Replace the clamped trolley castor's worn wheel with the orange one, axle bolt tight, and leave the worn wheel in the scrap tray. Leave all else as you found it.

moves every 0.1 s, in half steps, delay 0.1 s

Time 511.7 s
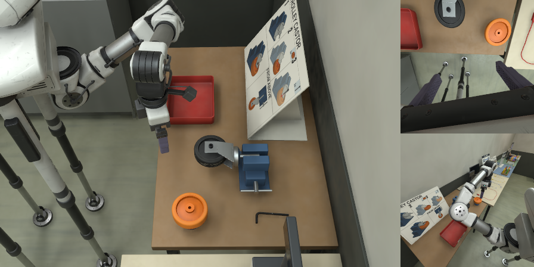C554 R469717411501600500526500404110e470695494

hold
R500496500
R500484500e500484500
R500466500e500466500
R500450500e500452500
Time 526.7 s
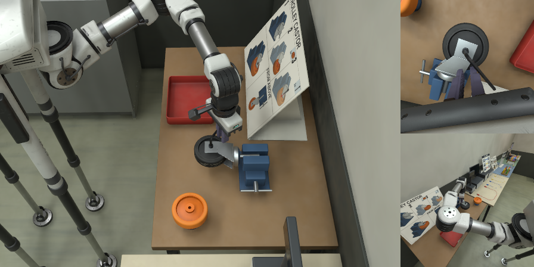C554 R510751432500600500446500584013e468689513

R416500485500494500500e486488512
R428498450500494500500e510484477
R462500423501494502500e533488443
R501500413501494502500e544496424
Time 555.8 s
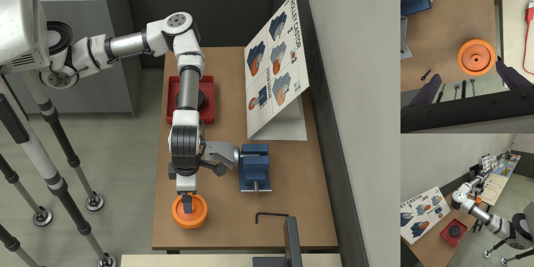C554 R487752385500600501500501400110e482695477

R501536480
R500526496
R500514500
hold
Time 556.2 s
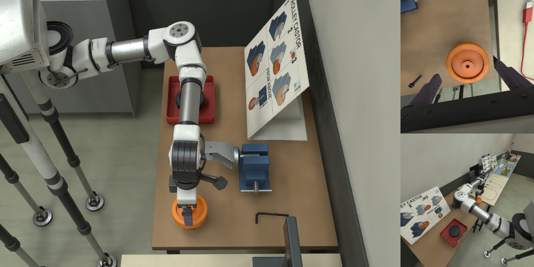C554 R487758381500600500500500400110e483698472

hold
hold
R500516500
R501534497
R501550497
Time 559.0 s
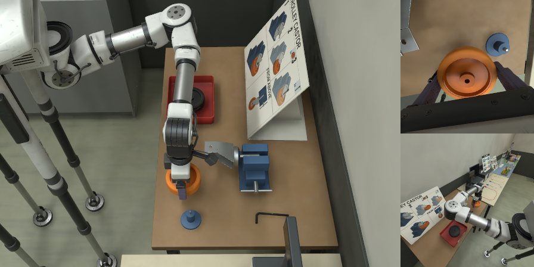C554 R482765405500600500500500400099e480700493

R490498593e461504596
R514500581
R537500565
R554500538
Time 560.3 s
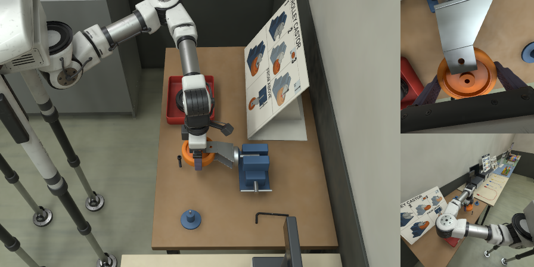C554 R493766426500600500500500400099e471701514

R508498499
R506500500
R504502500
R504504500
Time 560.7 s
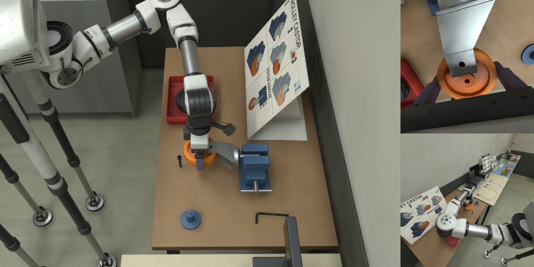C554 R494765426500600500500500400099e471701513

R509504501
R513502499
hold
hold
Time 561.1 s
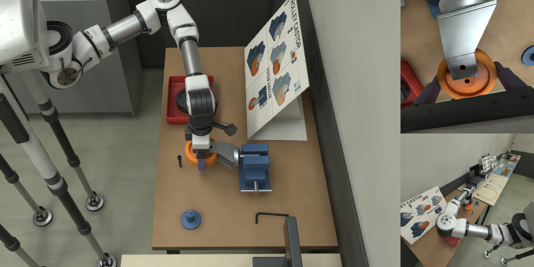C554 R496766426500600500500500400099e472702513

hold
R513498501
R524498501
R526498500
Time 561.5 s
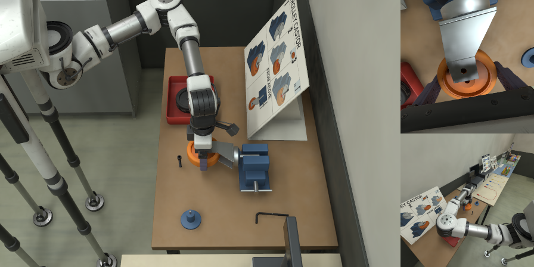C554 R498766426500600500500500400099e472702513

R522498500
R515498500
R511500500
hold
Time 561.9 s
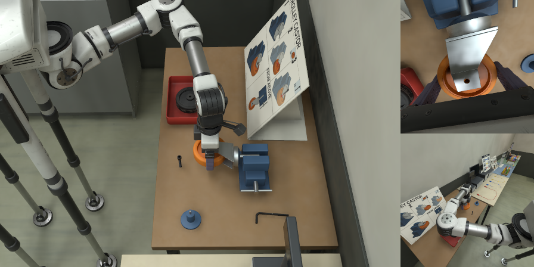C554 R502766426500600500500500400099e472702512

hold
hold
R500500500500500500514
hold
hold
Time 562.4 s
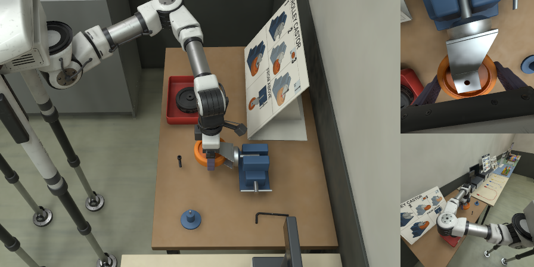C554 R502766426500600500500500400099e473702512

hold
hold
hold
R487500501
R468498500
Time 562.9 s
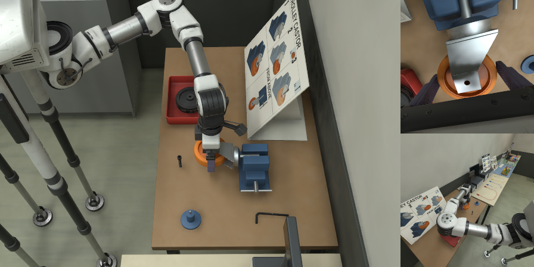C554 R502766426500600500500500400110e473702512

R450498499
R442498500
R438500502
R436500502
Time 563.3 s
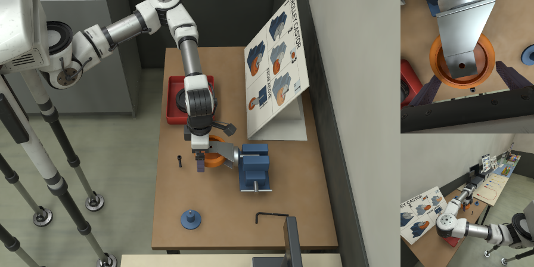C554 R493766426500600500500500400110e471701514

R438500502
R444500501
R461500501
R481500501
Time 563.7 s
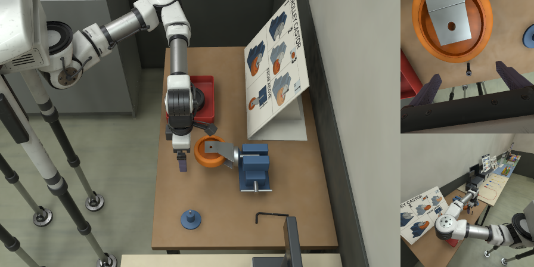C554 R482766426500600500500500400110e470700516

hold
hold
hold
R499508498500500500460
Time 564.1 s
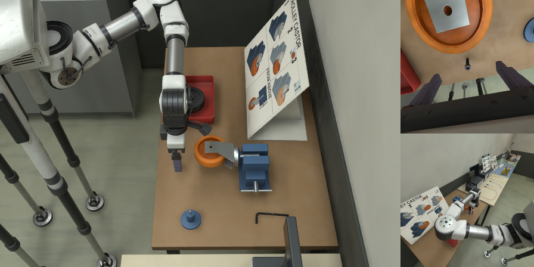C554 R478766427500600500500500400110e469700516

R499518498500500500460
R499524498500500500460
R500524500
R500522500500500500460
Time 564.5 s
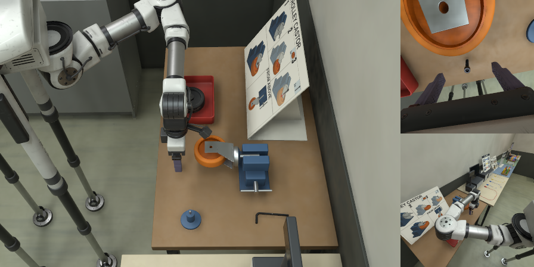C554 R478769426500600500500500400087e470701516

R500518500500500500460
R500512500500500500460
R500504500500500500465
hold
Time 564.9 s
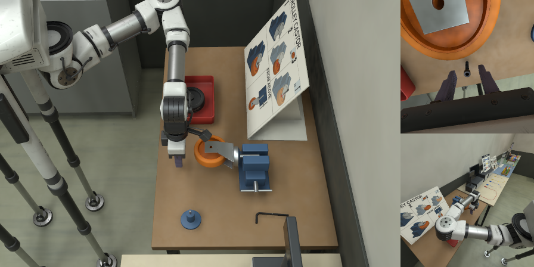C554 R478773426500600500500500400037e470703516

hold
hold
hold
R500500500500500500476
hold
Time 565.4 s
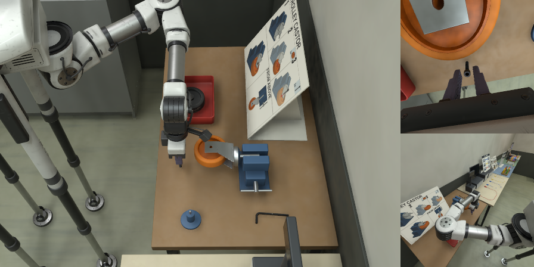C554 R478772426500600500500500400017e470703516

hold
hold
R500488500
R500464500
R501436502
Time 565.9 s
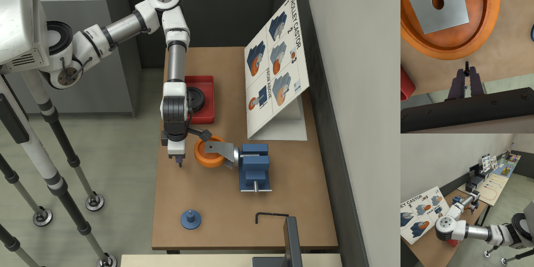C554 R478772426500600500500500400012e470703516

R501414502
R503402501
R504400500
R522410500
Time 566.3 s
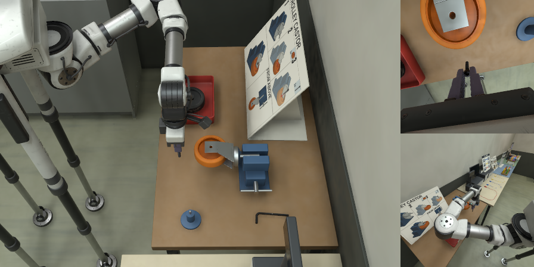C554 R478755427500600500500500400012e468695516

R549428499
R575454500
R588480499
R584502498
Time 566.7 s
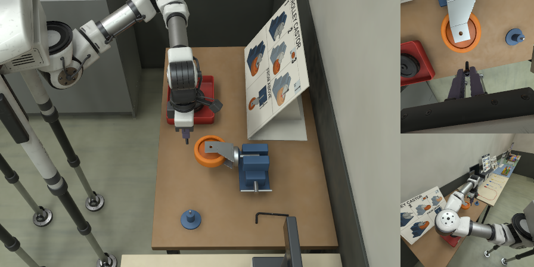C554 R487740426499600500500500400012e468689515

R566514499
R544520502
R524520501
R508516499
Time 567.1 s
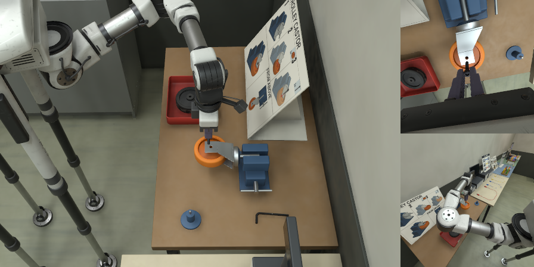C554 R501742427499600500500500400012e470691511

hold
hold
hold
R500502500
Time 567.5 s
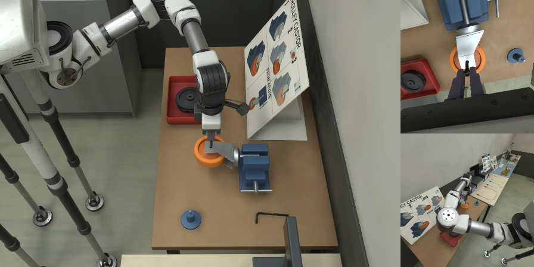C554 R502744426500600500500500400012e471692511

R500506500499500503500
R500510500
R500510500
R500512500
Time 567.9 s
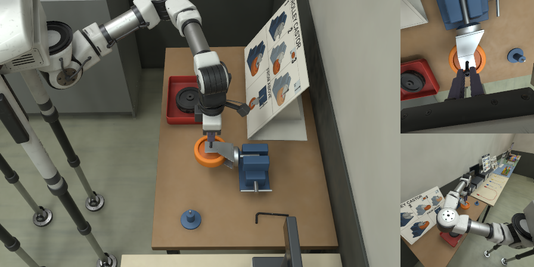C554 R502745426499600500500500400012e471693511

R500512500
R500510500
hold
hold
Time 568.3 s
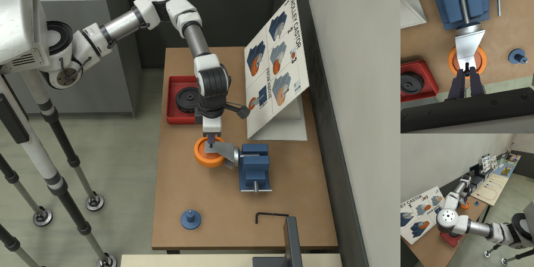C554 R502747426499600500500500400012e471694511

hold
R500516500
R500532500
R500538500
R499534498
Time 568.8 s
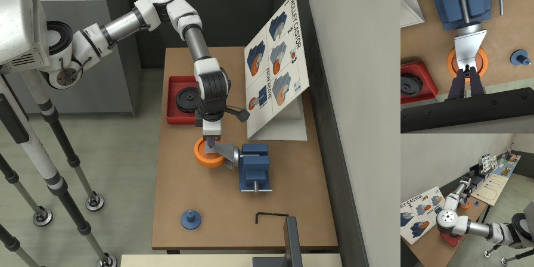C554 R502751426499600500500500400012e471696511

R499526498
R500518500500508500500
R500510500500544500500
R500504500500584500500
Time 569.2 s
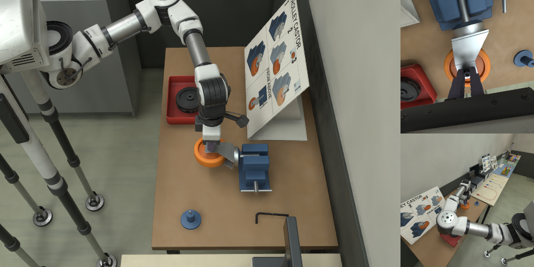C554 R502756426499600500496500400012e472699511

R500504500500608500500
R500504500498606501500
R500504500498570501500
R500504500500530500500
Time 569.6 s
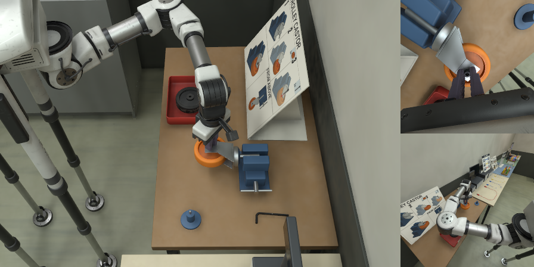C554 R502756426498600501433500426012e473702511

hold
hold
R500504500500500500514
R500504500500500500510
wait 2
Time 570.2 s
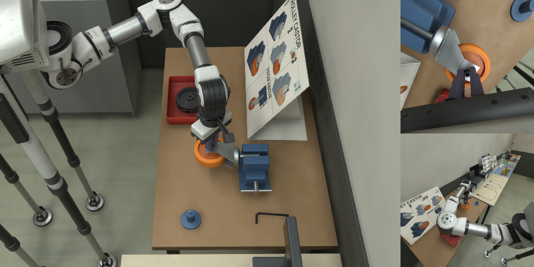C554 R502756426499600501428500430012e473702511

hold
hold
R500496500500498500500
R503478497498492501500
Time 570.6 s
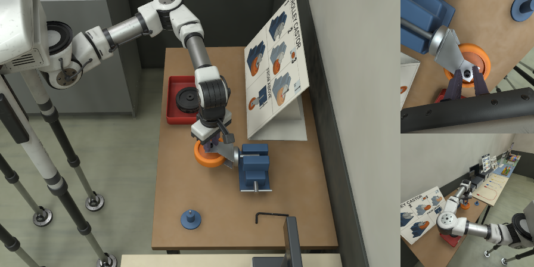C554 R502756426499600501428500430022e473702511

R510458487494480500500
R526456463488454503500
R543468437483428505500
R554486420480416510500
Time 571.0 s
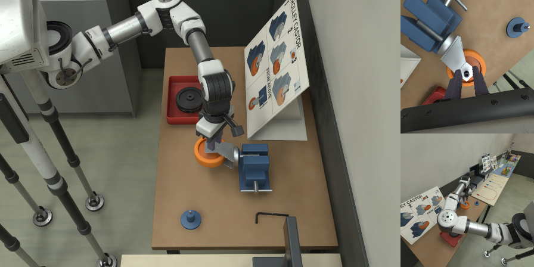C554 R506749421498600495446494416022e473700509

R559496418479414513500
R559502418479414517500
R559504418478416520500
R559508418479416522500
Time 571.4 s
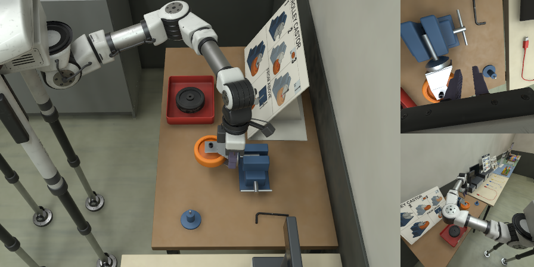C554 R518748404496598478505478403022e478702499

R557512418480418525500
R556520419480418530500
R553534422479420534500
R541558442480420536500
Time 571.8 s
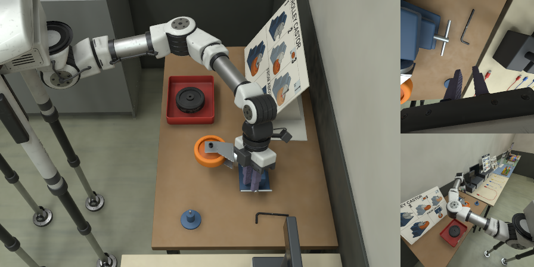C554 R529751388495592462562473427022e482706487

R527578461480422541500
R512588482481424542500
R504586494481430544500
R500572500487452531500
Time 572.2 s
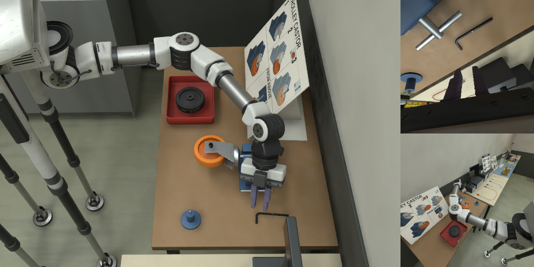C554 R534766381495584447596490474022e483717483

R500554500492474516500
R498530501
hold
hold
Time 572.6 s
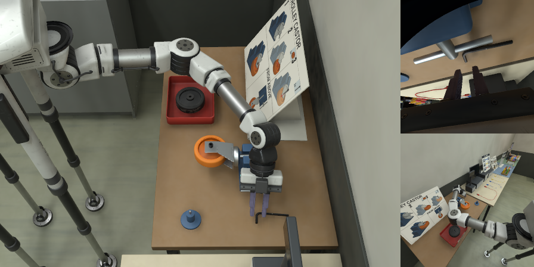C554 R534776381495581441600500491022e482726487

R500500500
R500502500
R500512500
R499524498
R499530498
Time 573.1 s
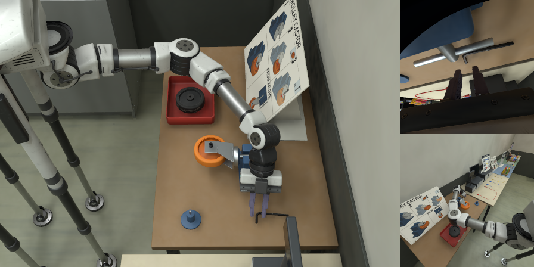C554 R534777381495581441600500491022e482726487

R499528498
R500522500
R500516500
hold
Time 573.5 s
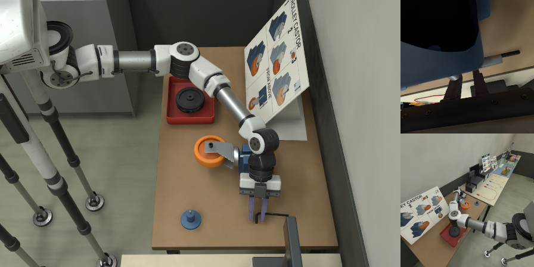C554 R534783381495581441600500491022e482729486

hold
R500502500501500502478
hold
hold
hold
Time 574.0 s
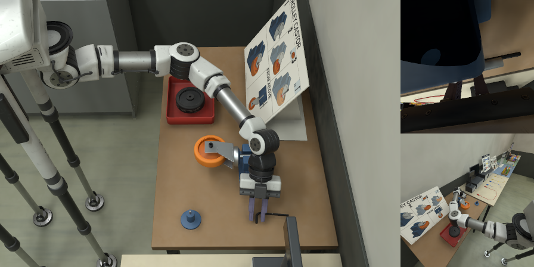C554 R534783381495581441600500491022e482730486

hold
hold
R500500500
R500488500
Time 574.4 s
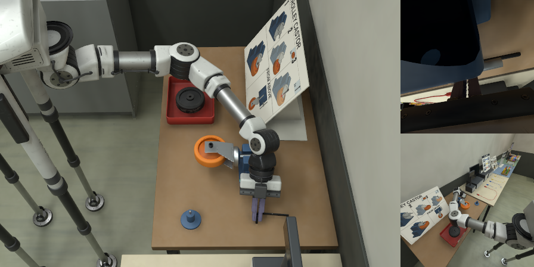C554 R534783381495581441600500491005e482730486

R500472500502496499500
R502452499514480498500
R503442501530462499500
R501434502538452502500
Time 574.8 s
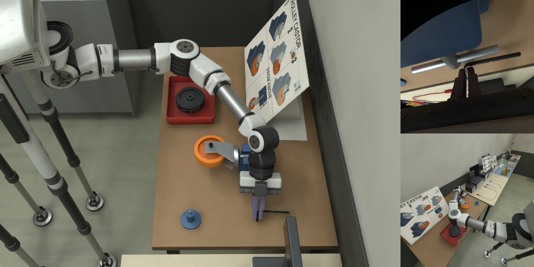C554 R535778381498583444600500497005e482725486

R499436507537450506500
R496438512537450511500
R494440517536448514500
R489442522534448514500
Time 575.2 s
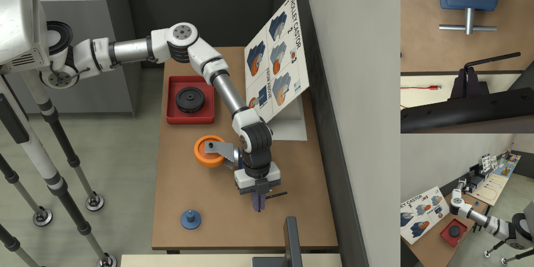C554 R534766382509593465596500527005e483704478

R487444527533450517500
R483448533532450521500
R478452537530450525500
R474460543528450527500
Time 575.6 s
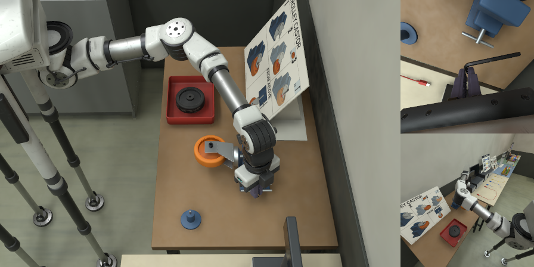C554 R532754386506599491580500560005e482692468

R469466547525450529500
R467472552522450532500
R464478556518450534500
R462484556516450534500
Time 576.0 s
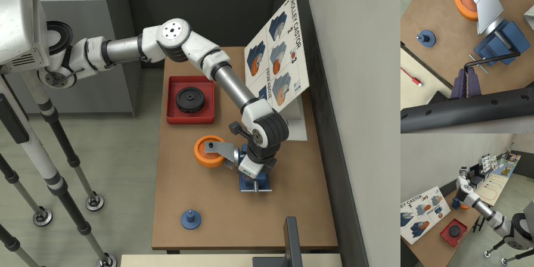C554 R525745396484598509549500587005e481689464

R461488557512450536500
R461490557509448537500
R461492557505448539500
R458494556501450539500
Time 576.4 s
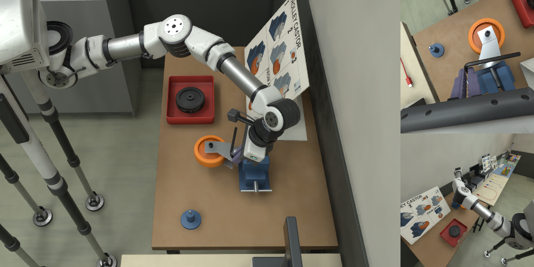C554 R518743406460591508520500598005e481690471

R458498556498450538500
R458502556494450539500
R459508553492450538500
R464522545488450535500
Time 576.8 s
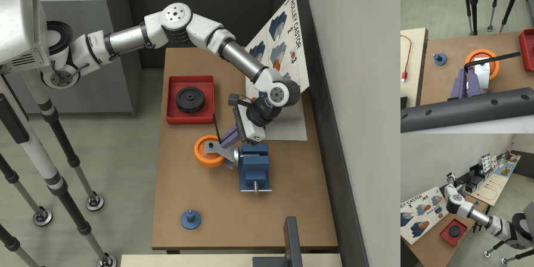C554 R509742419436576486479500598005e480695489

R471534534487454531500
R484534519489470520500
R494528507
R500516500
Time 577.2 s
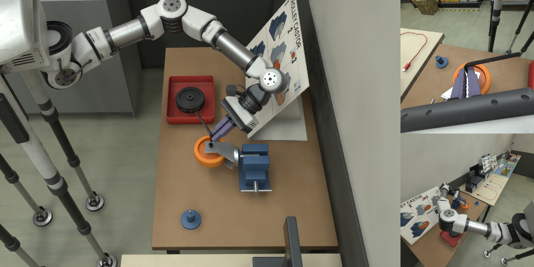C554 R503748427430559460451500587005e475703507

hold
hold
hold
R499504498502500499500
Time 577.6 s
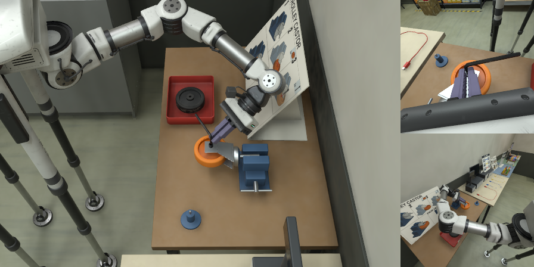C554 R503750427430559460450500587005e475704508

R499506498503500497500
R498508501
R501506502
R500506500
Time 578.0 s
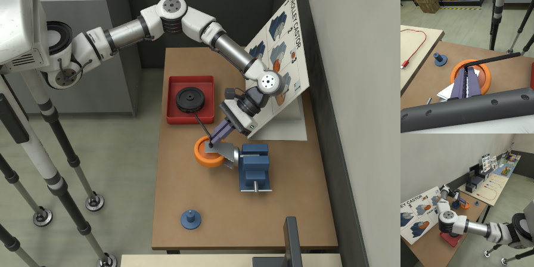C554 R503751427431560461450500587005e475704508

R499506498
R499508498
R500508500
R500506500
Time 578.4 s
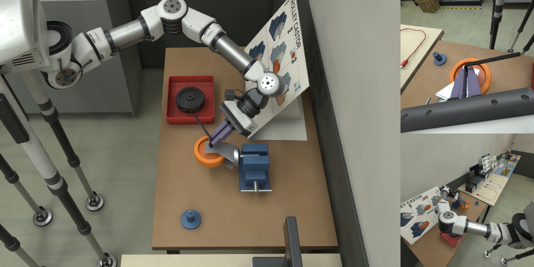C554 R503752427431560461450500587005e475705508

hold
hold
R500502500500500500514
R500502500500500500508
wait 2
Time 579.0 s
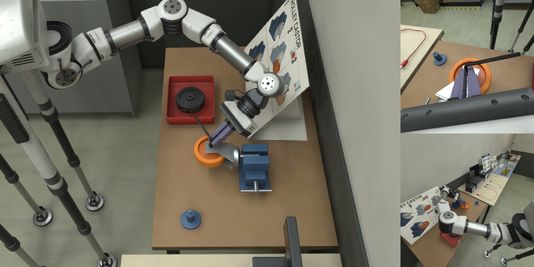C554 R503752427431560460450500587008e475705508

hold
hold
R503496503
R512490508
R522488512506500489500
